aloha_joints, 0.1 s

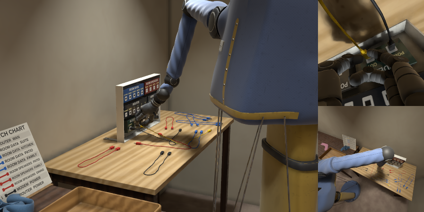R joints 6 101 -80 104 19 -25 60, 373 -913 903, 52 -37 -77, 82 48 32, 0, tips 0 -28 167, 15 -1 170, -15 -25 119. Torso joints 915. Base. Camera 657 1393 1573, -17 -96 -23, -98 18 0
[0.104, 1.771, -1.403, 1.809, 0.324, -0.438, 1.044, 0.00, 0.000, -0.028, 0.167, 0.015, -0.001, 0.170, -0.015, -0.025, 0.119, 0.915, 0.000, 0.000, 0.000]

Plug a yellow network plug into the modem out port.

[0.106, 1.773, -1.398, 1.808, 0.311, -0.434, 1.048, 0.00, 0.000, -0.019, 0.164, 0.015, -0.021, 0.156, -0.015, -0.025, 0.119, 0.915, 0.000, 0.000, 0.000]
